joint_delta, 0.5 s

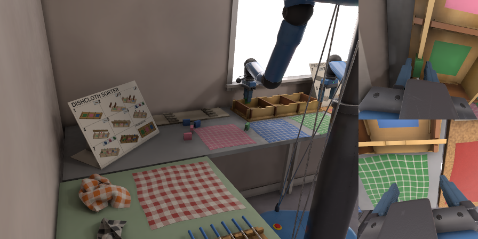R joints -8 7 106 0 -112 -22, 465 -164 112, 0 0 -100, 50 -86 0, 93. L joints 8 21 79 0 -99 -77, 559 282 72, 0 0 -100, -94 -35 0, 30. Torso joints 741. Base. Camera -1168 651 629, 92 4 -38, 4 -100 0

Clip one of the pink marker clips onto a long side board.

L554456625499415451500 B500500500
